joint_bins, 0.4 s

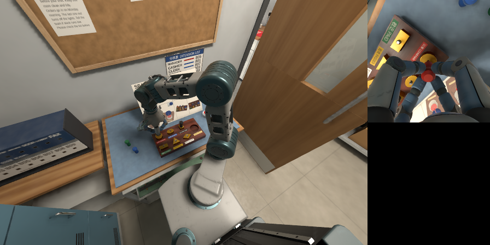R joints 51 -90 10 111 0 59 46, 430 93 116, 0 0 -100, 99 -10 0, 20, tips 0 -21 157, 20 0 156, 0 18 157, -19 0 157. Torso joints 529. Base. Head -26 52. Camera 7 130 693, 55 -27 -79, -44 -90 0

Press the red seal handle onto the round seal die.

128 125 131 134 133 118 128 9 128 128 128 128 128 128 128 127 127 128 128 128 128 128 128 128 128 128
